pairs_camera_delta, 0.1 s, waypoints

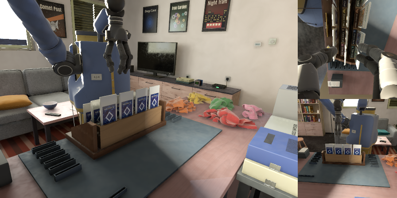R -140 -135 778, -2 97 26, 76 18 -63, 50, tips 0 -37 177, 15 36 178, -15 35 178. Base. Camera 436, 4 -96 -28

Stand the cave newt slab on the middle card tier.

done
